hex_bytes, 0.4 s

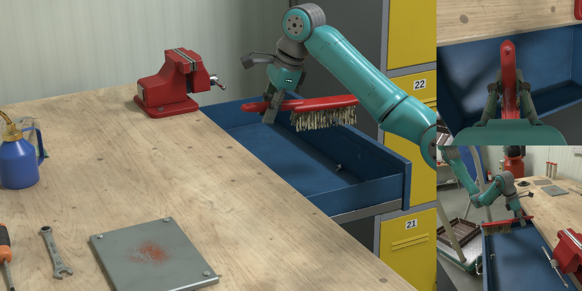R 82 586 1558, -35 92 16, -23 -25 94, 20. Camera 781, -2 39 92, 100 5 0

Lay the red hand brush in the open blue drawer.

7268FA8D37BE704D1BFF4
